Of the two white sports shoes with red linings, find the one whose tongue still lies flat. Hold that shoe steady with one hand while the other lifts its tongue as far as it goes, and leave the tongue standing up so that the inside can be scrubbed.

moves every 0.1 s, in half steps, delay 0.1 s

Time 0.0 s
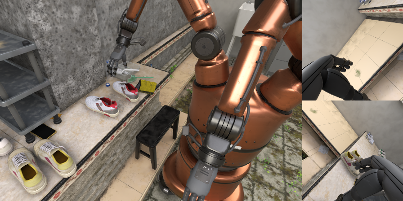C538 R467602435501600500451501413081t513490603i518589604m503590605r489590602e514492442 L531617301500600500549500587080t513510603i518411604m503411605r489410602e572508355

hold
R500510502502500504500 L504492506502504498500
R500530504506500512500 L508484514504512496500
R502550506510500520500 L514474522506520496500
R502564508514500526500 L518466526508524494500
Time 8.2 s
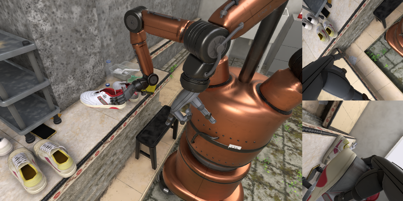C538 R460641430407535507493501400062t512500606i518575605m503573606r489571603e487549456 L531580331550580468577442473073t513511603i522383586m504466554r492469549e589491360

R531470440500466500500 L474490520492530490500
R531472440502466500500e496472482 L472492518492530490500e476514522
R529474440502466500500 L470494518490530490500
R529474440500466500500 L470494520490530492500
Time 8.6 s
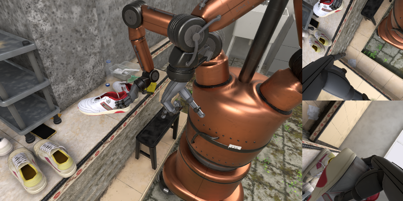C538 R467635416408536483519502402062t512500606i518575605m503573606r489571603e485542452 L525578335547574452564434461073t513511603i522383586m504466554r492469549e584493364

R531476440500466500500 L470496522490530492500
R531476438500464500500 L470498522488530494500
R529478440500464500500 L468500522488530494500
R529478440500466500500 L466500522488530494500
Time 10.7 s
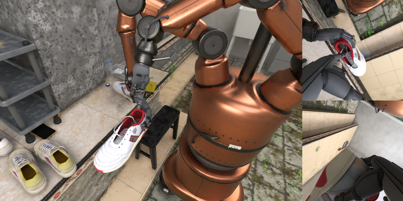C538 R491620366458539418589500454062t512499605i519574605m504573606r490570603e483524423 L493581354484542411514411456073t513511603i522383586m504466554r492469549e570507383

L498534510496510506500
L494550508494512506500
L494558502494510506500e486524526
L494558496498506504500e482528518
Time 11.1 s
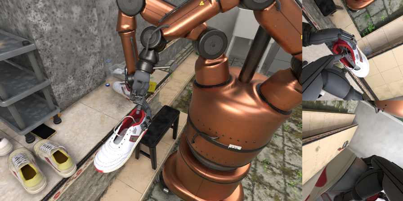C538 R491620366458539418589500454062t512499605i519574605m504573606r490570603e483524423 L492590355476538411514410458073t513511603i522383586m504466554r492469549e569508387

Rt500533499 L494554490
L494548486
L494542486
L494536490
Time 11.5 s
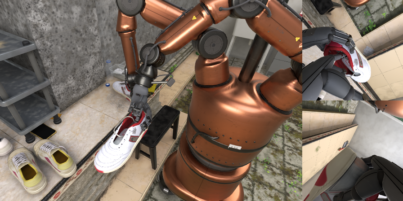C538 R491621366458539418589500454062t514499605i519574605m504572606r490570603e483524423 L490601353474537411515410458073t513511603i522383586m504466554r492469549e565515389

L494530492
L492520488
L492510486
L494502488496500502500
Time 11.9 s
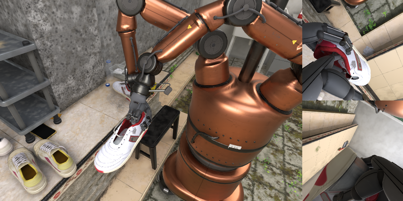C538 R491620366458539418589500454062t514499605i519574605m504572606r490569603e483524423 L488607350474537411515410458073t513511603i522383586m504466554r492469549e562520388

L494494490494500504500
L496484494490500506500i500498498
Rt497533499i498472495r501492499 L498476496486498508500i499497496
L498470498484498510500i498497496
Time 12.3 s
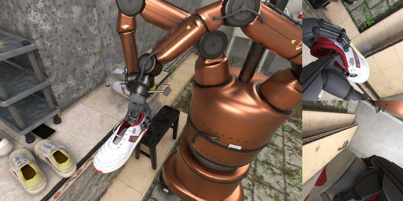C538 R491620366458539418589500454062t514499605i519574605m504572606r490569603e483524423 L487605349473532409518409463075t513511603i523380582m504466554r492469549e562521389

L498468498482498512500i496498497
L496468496482496512500
L494470494482496510500
L492472492484496510500
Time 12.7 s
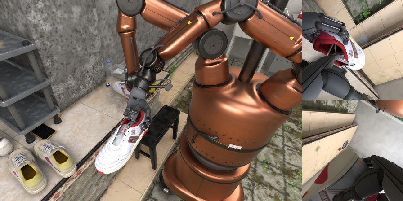C538 R491621366458539418589500454062t514499605i517574605m503572606r490568603e483524423 L487598348473519406525407474075t513511603i521378580m504466554r492469549e564521397

L490474492486498508500i498498497e502506512
L490478490490500506500e498502498
L490482488e498500494
Rt496534499i500472496 L490484488498498502500e496502492
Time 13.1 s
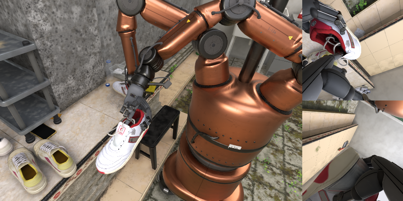C538 R491620366458539418589500454061t514499605i517574605m503572606r490568603e483524423 L484593346473509404530406482075t513511603i519378580m504466554r492469549e564522400

L492486488498498502500
L492488488
L494490490498500500500
hold
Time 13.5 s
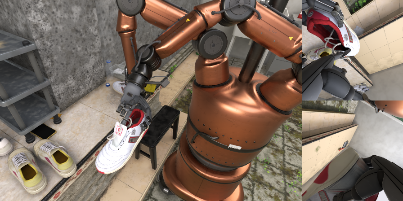C538 R491620366458539418589500454062t514499605i518574606m504572606r490569603e483524423 L482591344474508404531406484076t513511603i519378579m504466554r492469549e563522398

L500498500i498499498
L506500508i497499498
L512500518502500500500
L518500530504502498500i498498497
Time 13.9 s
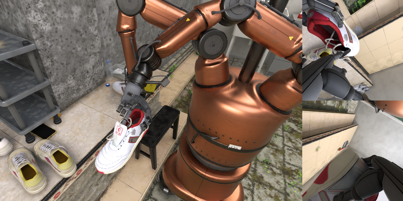C538 R491620366458539418589500454062t513499605i518574606m504572606r490569603e483524423 L483590345474508404531406484076t513511603i517378579m504466554r492469549e563522398

L526496536508502496500
L532474534512502494500
L536450526516502490500
L544440513518502488500
